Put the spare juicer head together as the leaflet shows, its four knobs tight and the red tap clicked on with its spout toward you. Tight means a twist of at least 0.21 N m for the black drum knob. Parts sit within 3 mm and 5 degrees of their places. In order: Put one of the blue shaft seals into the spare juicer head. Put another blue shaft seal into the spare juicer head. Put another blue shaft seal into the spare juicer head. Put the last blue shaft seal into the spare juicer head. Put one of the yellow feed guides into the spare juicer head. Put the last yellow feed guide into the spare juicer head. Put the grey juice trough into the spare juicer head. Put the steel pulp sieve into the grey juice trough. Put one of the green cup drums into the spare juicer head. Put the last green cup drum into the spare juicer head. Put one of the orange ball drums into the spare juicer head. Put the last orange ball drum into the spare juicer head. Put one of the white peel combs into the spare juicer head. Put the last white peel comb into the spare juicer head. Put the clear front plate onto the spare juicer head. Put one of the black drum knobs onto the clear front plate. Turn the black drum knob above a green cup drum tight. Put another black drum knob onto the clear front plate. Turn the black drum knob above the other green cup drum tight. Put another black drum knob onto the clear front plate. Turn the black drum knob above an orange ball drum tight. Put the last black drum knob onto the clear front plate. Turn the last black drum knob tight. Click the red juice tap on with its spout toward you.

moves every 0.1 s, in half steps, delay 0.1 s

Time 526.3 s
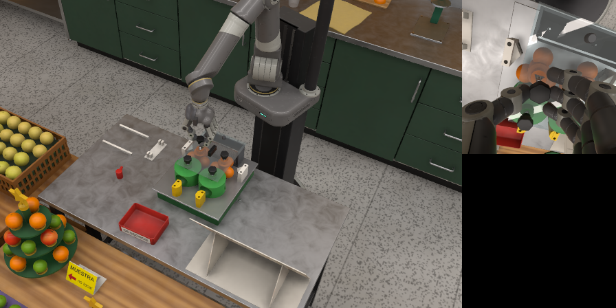C545 R481835602500600501597500477025t500476675i530519677m500524679r470518677e537697644

R500504500
hold
hold
hold
R500502500500498500500
R500506500
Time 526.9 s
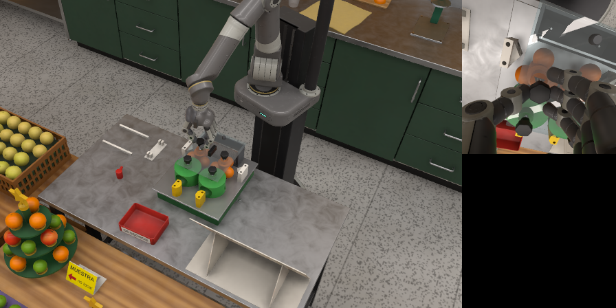C545 R481836602500600500597500477025t500476675i530519677m500524679r470518677e536697643

R500508500
R500508500
R499508501
R499506501
R500504500
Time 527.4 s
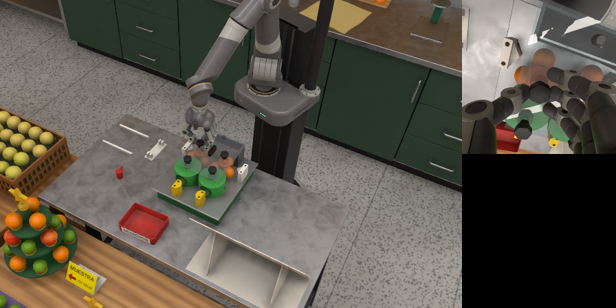C545 R480839602500600500597500477025t500476675i530519677m500524679r470518677e536697641

hold
hold
R500500500499544501500
R500502500499588501500
R500502500500602500500
